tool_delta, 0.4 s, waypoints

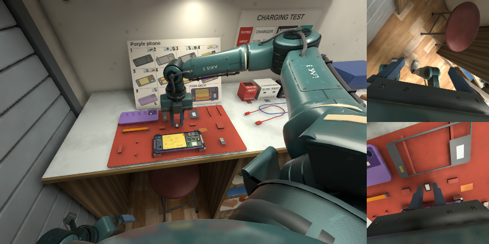R -25 397 443, 0 100 -1, 99 0 13, 25. L -219 602 121, 24 92 31, 72 -38 58, 110. Base. Head -37 42. Camera 1290, 0 67 75, 100 0 0

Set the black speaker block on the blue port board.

R500500506500501500500 L500500500 B500500500 E500500
